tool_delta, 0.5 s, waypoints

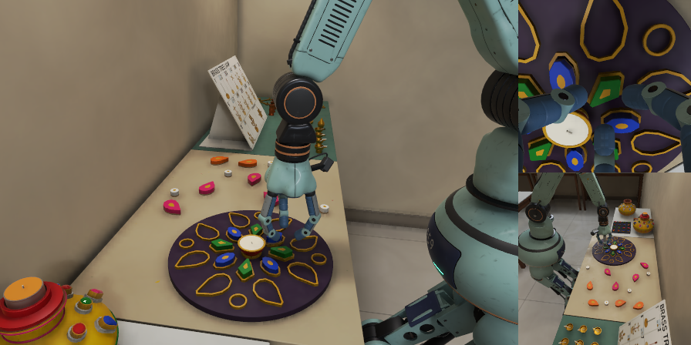R 63 378 554, 0 100 -1, 10 -1 -100, 32, tips 0 -24 147, 21 12 147, -21 12 147. Base. Camera 1209, 1 43 91, 100 -3 0

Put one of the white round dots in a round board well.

R622337514500500522501t500500500i500500500m501499500 B500500500
